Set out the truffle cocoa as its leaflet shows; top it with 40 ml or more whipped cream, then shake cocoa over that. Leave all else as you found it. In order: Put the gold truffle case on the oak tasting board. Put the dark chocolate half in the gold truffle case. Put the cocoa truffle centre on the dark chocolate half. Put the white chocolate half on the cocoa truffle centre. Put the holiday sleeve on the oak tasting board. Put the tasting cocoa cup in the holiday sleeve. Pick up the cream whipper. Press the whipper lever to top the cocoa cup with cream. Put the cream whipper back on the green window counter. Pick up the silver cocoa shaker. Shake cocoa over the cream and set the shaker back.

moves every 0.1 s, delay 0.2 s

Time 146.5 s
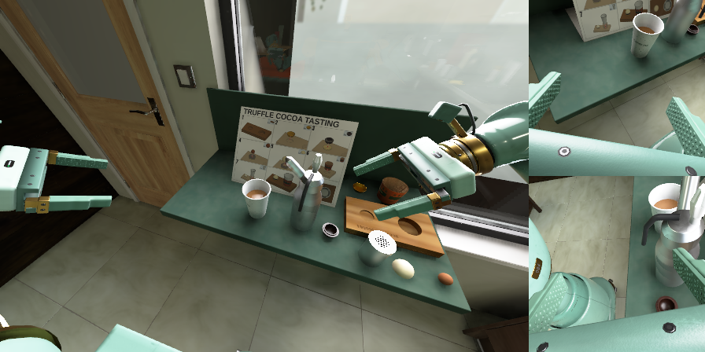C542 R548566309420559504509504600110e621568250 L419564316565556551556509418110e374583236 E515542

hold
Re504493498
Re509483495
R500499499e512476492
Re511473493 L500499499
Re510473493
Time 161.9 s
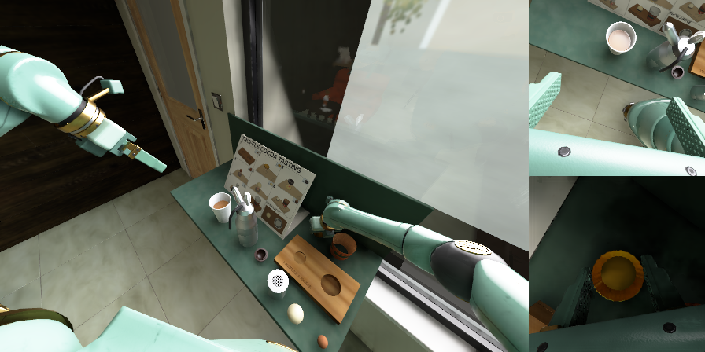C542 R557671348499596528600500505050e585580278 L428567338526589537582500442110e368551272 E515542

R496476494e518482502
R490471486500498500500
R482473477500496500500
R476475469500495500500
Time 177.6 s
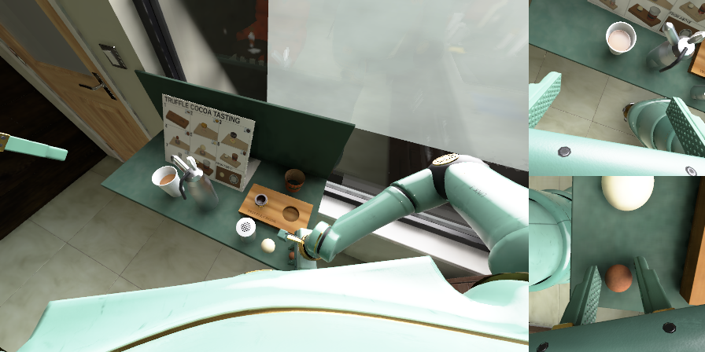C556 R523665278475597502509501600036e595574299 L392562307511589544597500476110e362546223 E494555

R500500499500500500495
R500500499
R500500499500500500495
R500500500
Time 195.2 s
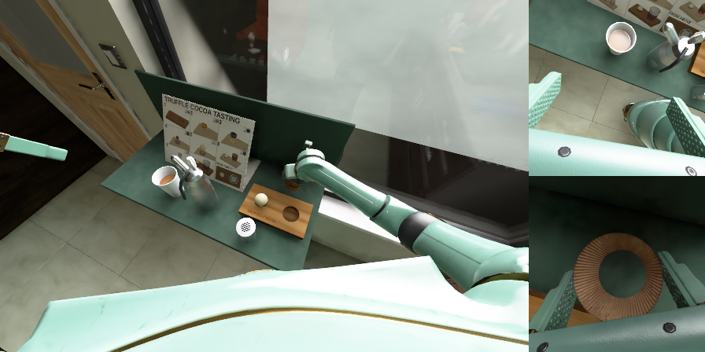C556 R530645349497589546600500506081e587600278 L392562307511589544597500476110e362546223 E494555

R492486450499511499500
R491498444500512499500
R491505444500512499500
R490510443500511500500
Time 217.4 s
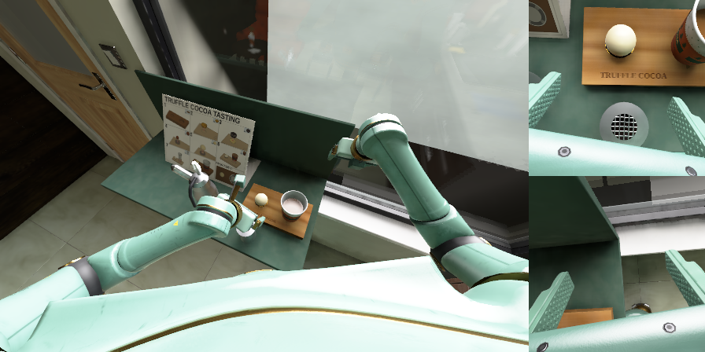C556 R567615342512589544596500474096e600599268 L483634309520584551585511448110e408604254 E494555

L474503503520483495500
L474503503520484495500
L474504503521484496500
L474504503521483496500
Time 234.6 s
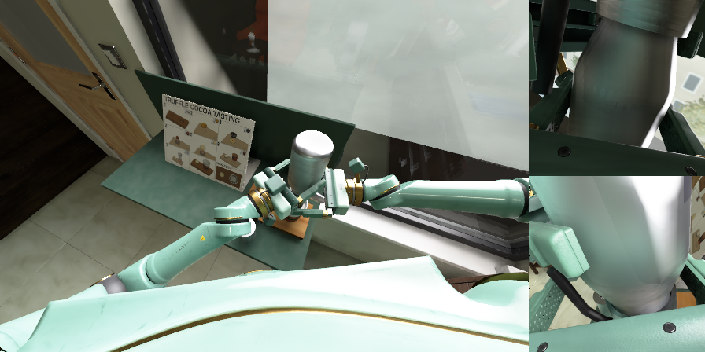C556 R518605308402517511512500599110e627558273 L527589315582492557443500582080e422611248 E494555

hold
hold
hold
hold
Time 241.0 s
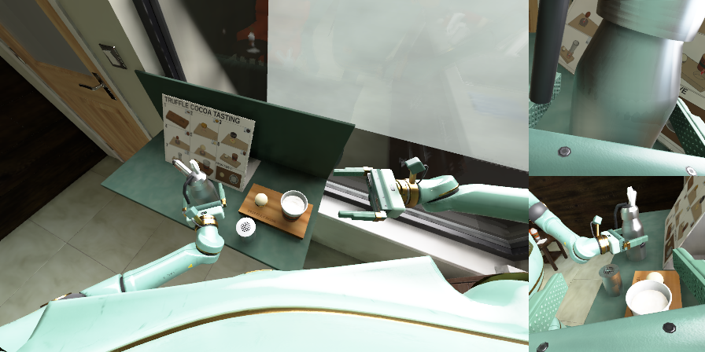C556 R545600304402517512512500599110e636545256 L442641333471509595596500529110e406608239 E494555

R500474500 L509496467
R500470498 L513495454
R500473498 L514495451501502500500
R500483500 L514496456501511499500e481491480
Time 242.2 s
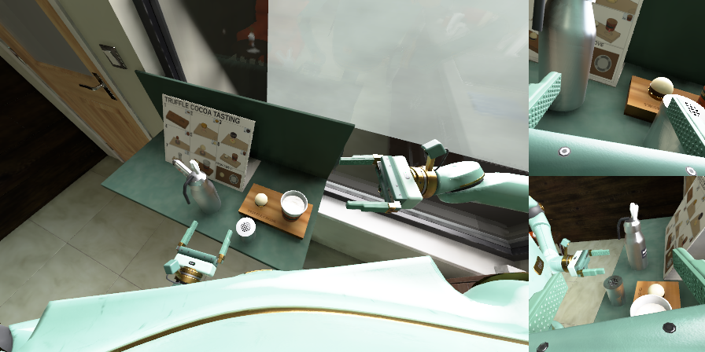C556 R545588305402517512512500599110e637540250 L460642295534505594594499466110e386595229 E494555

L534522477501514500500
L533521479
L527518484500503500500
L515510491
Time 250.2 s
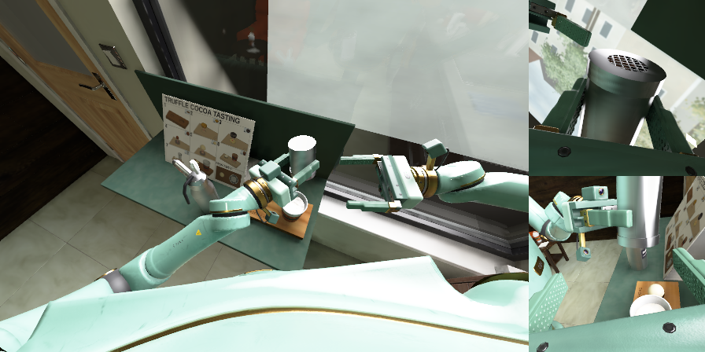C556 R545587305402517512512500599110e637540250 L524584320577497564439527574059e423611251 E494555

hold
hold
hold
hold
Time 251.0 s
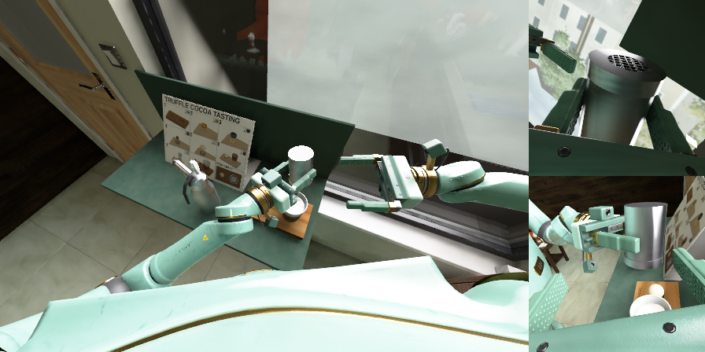C556 R545588305402517512512500599110e637540250 L525602321575502566435521573059e424612247 E494555

L497465497506500495500
L503576504488498513500
L501534502496499505500
L495424494512502487500
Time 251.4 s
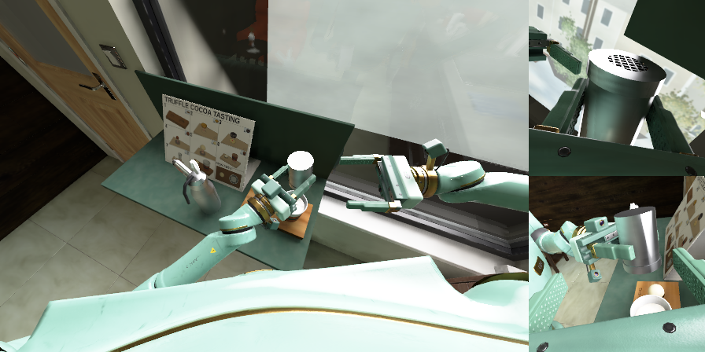C556 R545587305402517512512500599110e637540250 L525601319574491567434513574059e428615238 E494555

L498466497504501495500e494498508
L504577503488499513500
L501535502496499505500
L495423496512501487500
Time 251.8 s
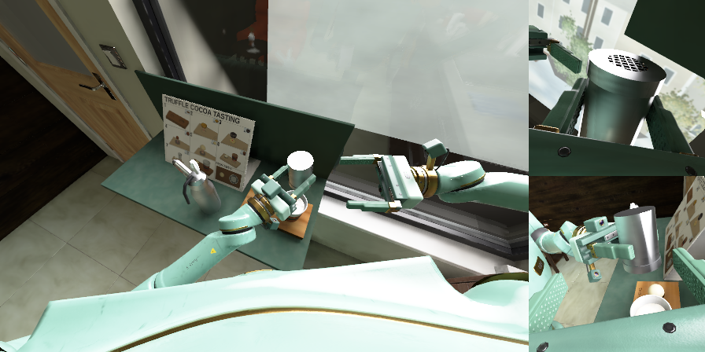C556 R545587305402517512512500599110e637540250 L525608320574496567434514574059e429615237 E494555

L498467497504501496500
L504577502487499514500
L501534501495499505500
L495423496512501487500
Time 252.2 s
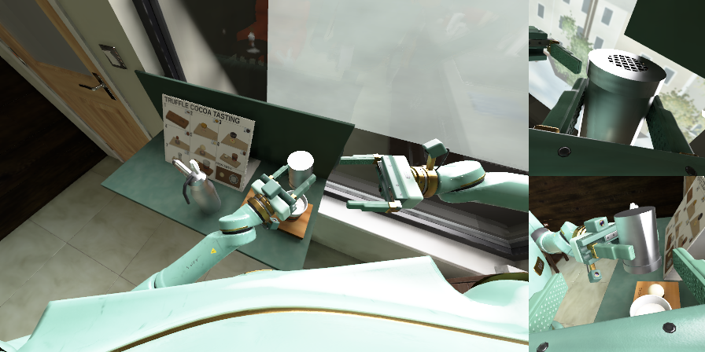C556 R545587305402517512512500599110e637540250 L525608320574496567434513574059e429615237 E494555

L498467498504501496500
L504576503488499513500
L501534501496499504500
L495424495512501487500
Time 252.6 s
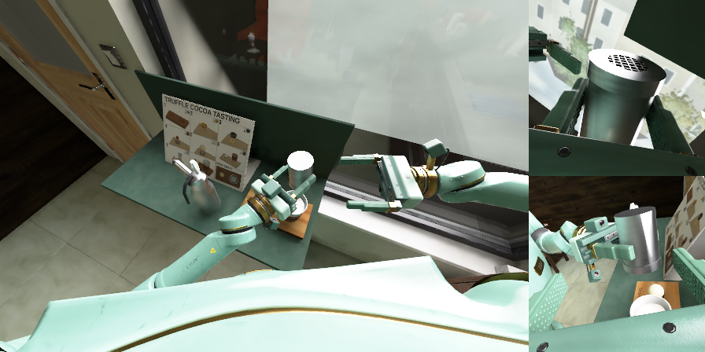C556 R545587305402517512512500599110e637540250 L524601319574491567434513574059e428615238 E494555

L498466498504501496500
L504576503488499513500e498499500
L501534501495500505500e498500498
L495423495512501487500e498499507
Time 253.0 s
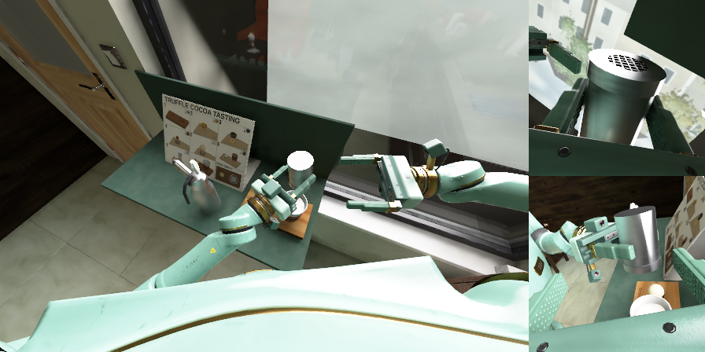C556 R545587305402517512512500599110e637540250 L525608320574496567434513574059e429615237 E494555

L498467497504501496500e496499505
L504577503488499513500e502501495
L501533501495499505500e501501495
L495423495512501487500
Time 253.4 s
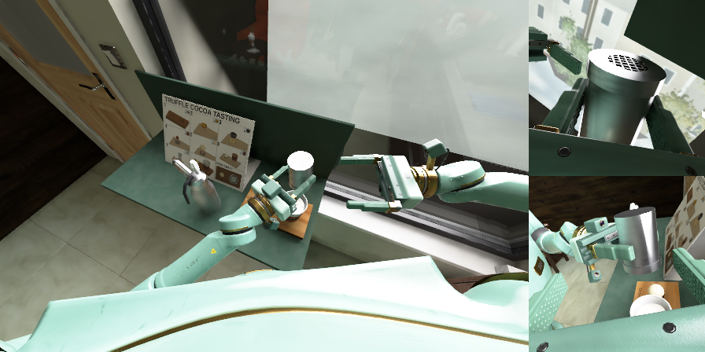C556 R545587305402517512512500599110e637540250 L525601319574491567435513574059e428615239 E494555

L498466498504501496500
L504576503488499513500
L501534501496499505500
L495424495512501487500
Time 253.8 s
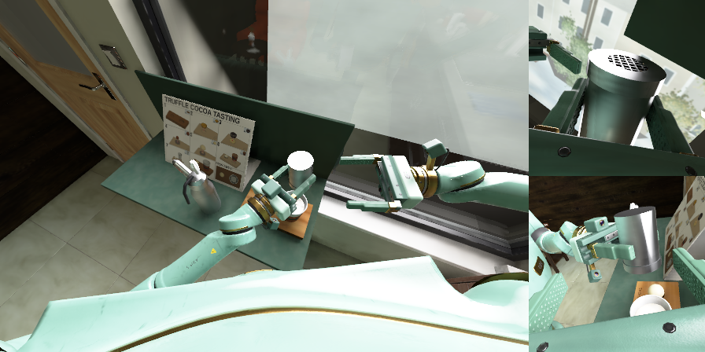C556 R545587305402517512512500599110e637540250 L525600319574491567434513574059e428615239 E494555

L498465497504501496500
L504578503488499514500
L501535502495500505500
L495416495513502485500
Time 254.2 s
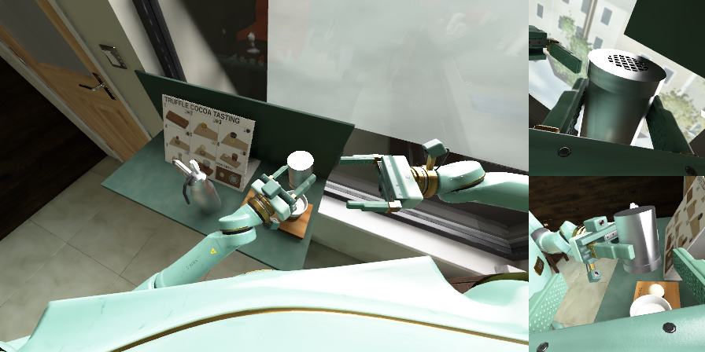C556 R545587305402517512512500599110e637540250 L525608320574496567433513574059e429615237 E494555

L493397493515502483500
L496454495508501492500
L499491499
hold
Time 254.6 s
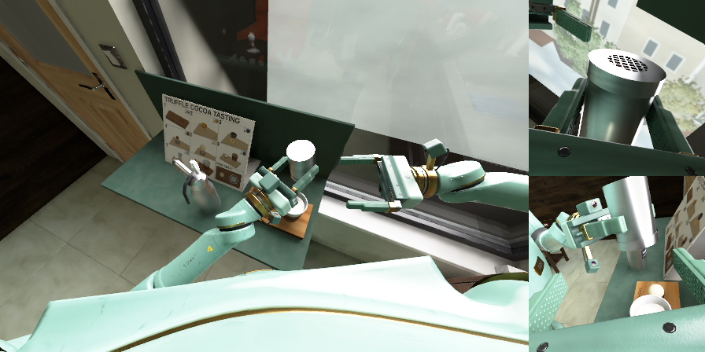C556 R545587305402517512512500599110e637540250 L523582318573476564437513576059e429615239 E494555

hold
hold
hold
hold
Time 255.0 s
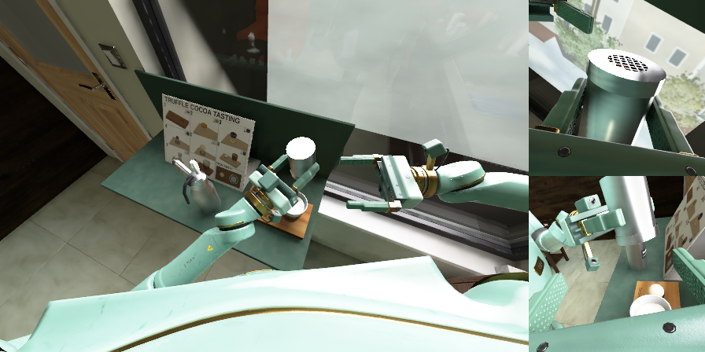C556 R545587305402517512512500599110e637540250 L523581318573475564437512577059e429615239 E494555

hold
hold
hold
hold
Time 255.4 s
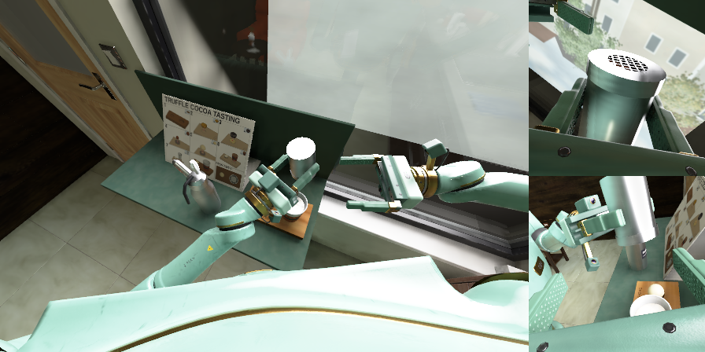C556 R545587305402517512512500599110e637540250 L523582318573475564437512577059e429615239 E494555

hold
hold
hold
hold
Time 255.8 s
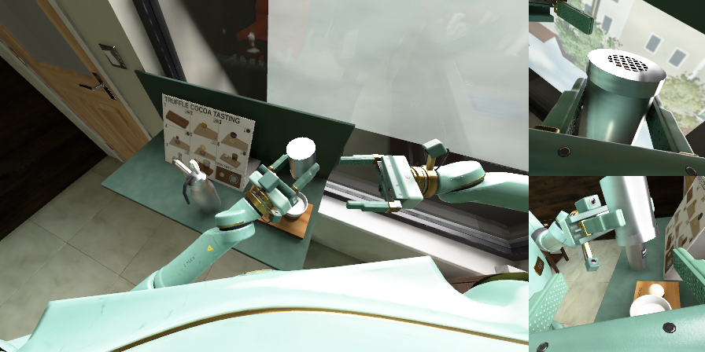C556 R545587305402517512512500599110e637540250 L523582318573475564437512577059e429615239 E494555

hold
hold
hold
hold
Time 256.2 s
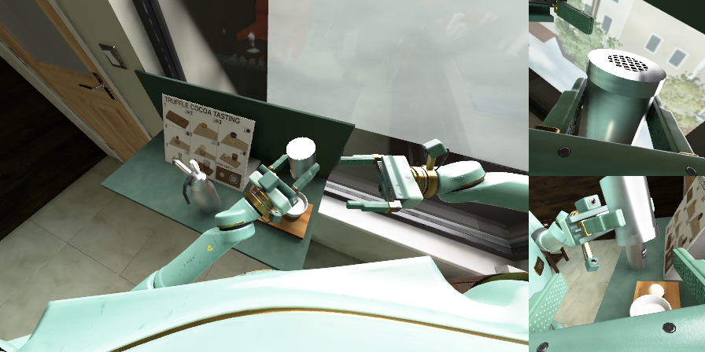C556 R545587305402517512512500599110e637540250 L523582318573475564437512577059e429615239 E494555

hold
hold
hold
hold
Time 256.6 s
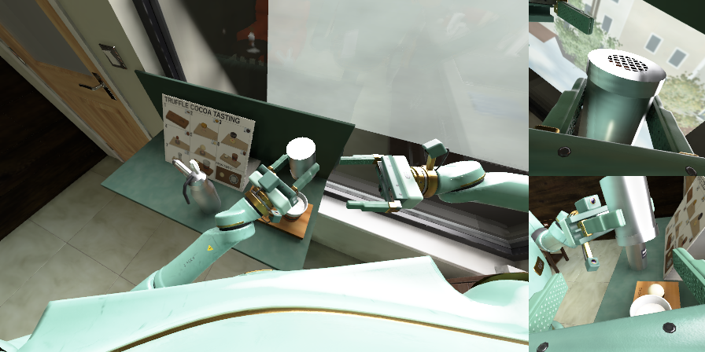C556 R545587305402517512512500599110e637540250 L523582318573475564437512577059e429615239 E494555

hold
hold
hold
hold
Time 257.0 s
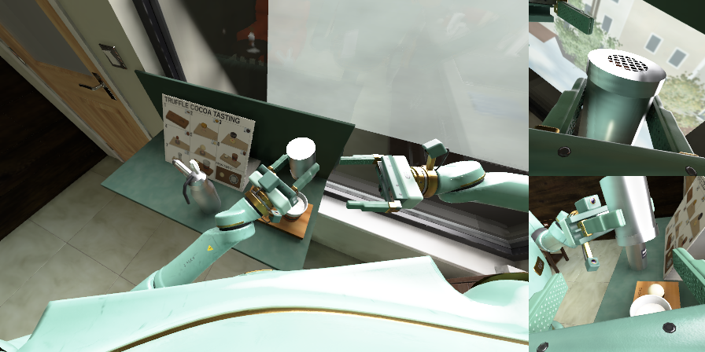C556 R545587305402517512512500599110e637540250 L523582318573475564437512577059e429615239 E494555

hold
hold
hold
hold
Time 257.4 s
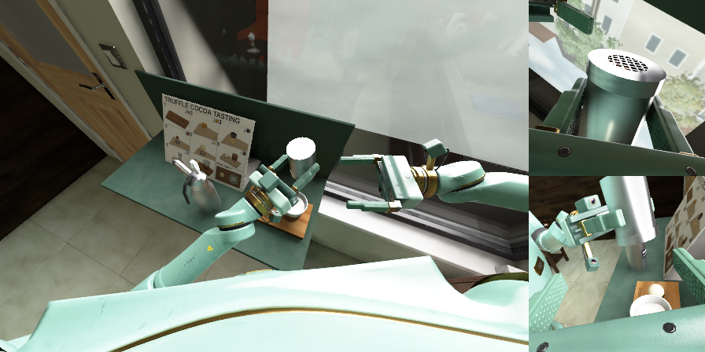C556 R545587305402517512512500599110e637540250 L523582318573475564437512577059e429615239 E494555

hold
hold
hold
hold
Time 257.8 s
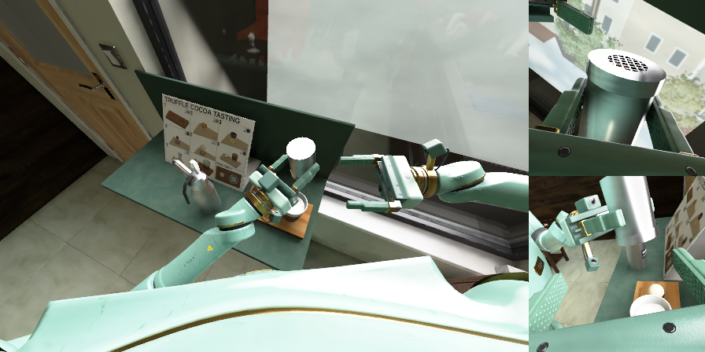C556 R545587305402517512512500599110e637540250 L523582318573475564437512577059e429615239 E494555

hold
hold
hold
hold
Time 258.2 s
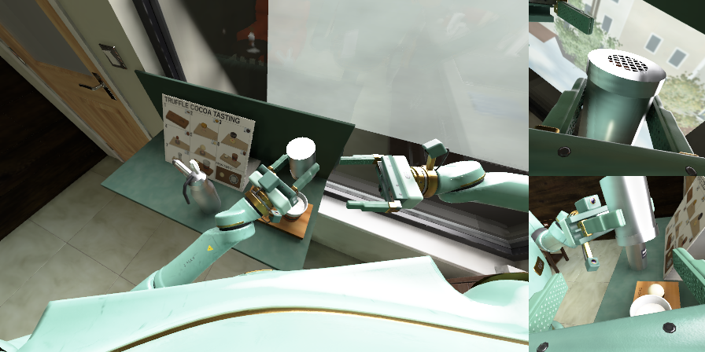C556 R545587305402517512512500599110e637540250 L523582318573475564437512577059e429615239 E494555

hold
hold
L504500500497501510500e484492526
L508515501493501521500e474484544
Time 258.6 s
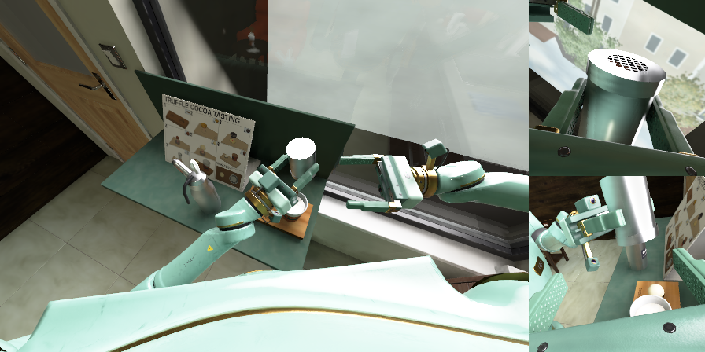C556 R545587305402517512512500599110e637540250 L523582318573475564437512577059e429615239 E494555

L509579505485500528500
L507622507480498526500
L501530500495500506500
L495420494511502488500
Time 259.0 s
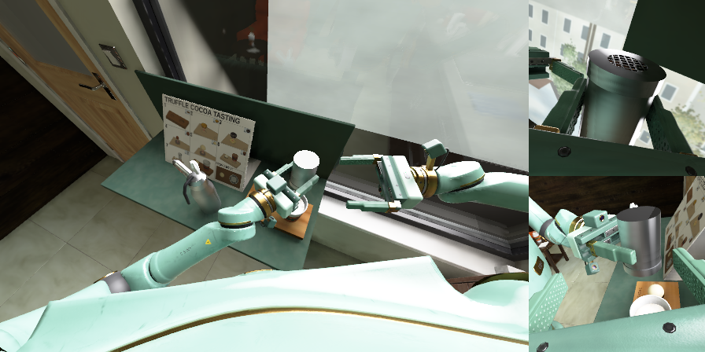C556 R545588305402517512512500599110e637540250 L526603319576507565435505575059e423611249 E494555

L498477497503501498500e496497506
L503577504489498512500e504503496
L501522502498499502500
L496421495512502487500
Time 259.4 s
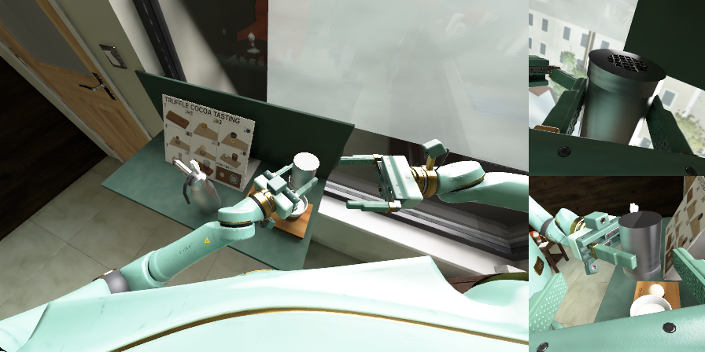C556 R545588305402517512512500599110e637540250 L526603320576509565435504575059e422610251 E494555

L498477497502501498500
L503578503488498513500
L501524502497499503500e501502495
L496421495512502487500e495495510
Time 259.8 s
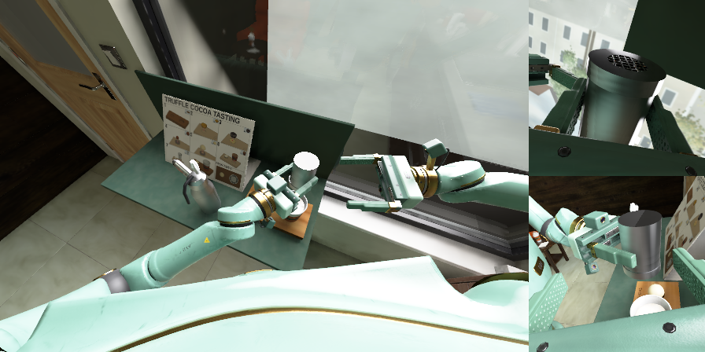C556 R545587305402517512512500599110e637540250 L526603320576509565435505575059e422610251 E494555

L498477497502501497500e496497505
L503579503488498513500e505504493
L501524501497499503500e502503495
L496423495512502488500e496496508
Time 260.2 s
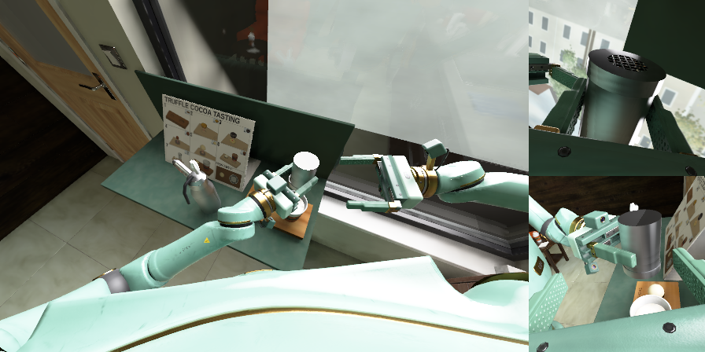C556 R545587305402517512512500599110e637540250 L526603320576509565435505575059e422610251 E494555

L498478498502501498500e497497504
L503578503488498513500e505503494
L501523501497499502500e502503495
L496423495512502487500e496497508
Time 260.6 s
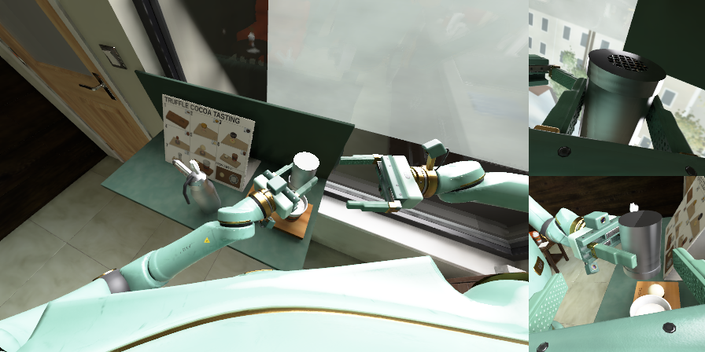C556 R545588305402517512512500599110e637540250 L527609320575513565434505575059e423611249 E494555

L498478498503501498500e497497505
L503579503488498513500e505503494
L501523501497499503500
L496423495511502488500
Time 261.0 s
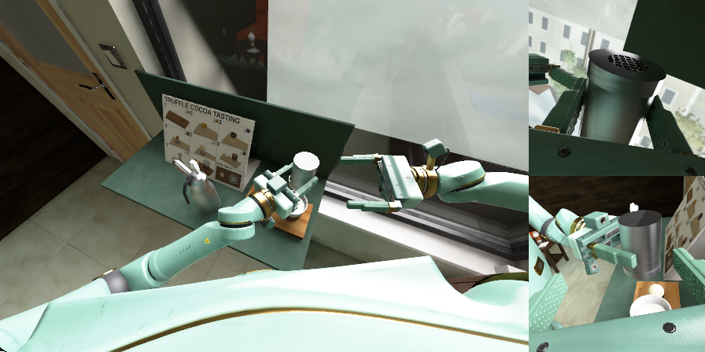C556 R545587305402517512512500599110e637540250 L526603320575508565434505575059e422610251 E494555

L498478498502501498500
L503580503488498513500
L501524501497499503500e501502496
L496422495512502488500e494495511
